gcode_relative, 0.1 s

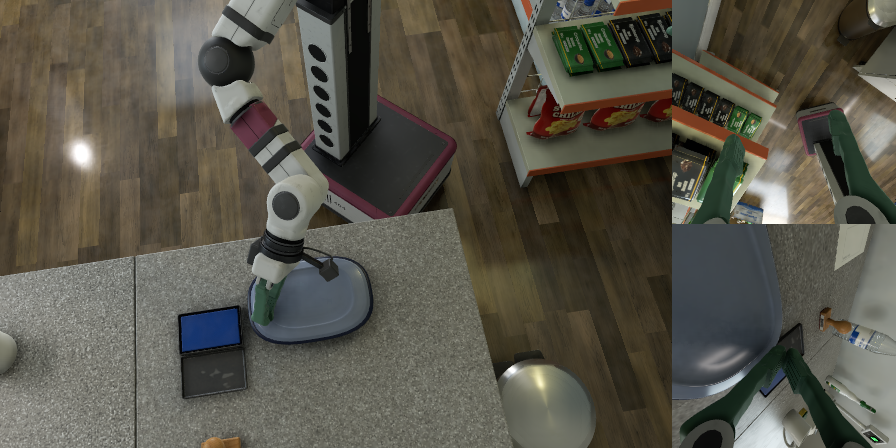R 264 -709 72, 14 -69 -71, 13 -70 71, 0. L 561 212 127, 0 0 -100, 0 -100 0, 100. Camera 539 -814 997, -27 30 -91, 80 60 -4

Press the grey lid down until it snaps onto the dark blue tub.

T1 G91 G1 X-5.4 Y-11.4 Z0.3
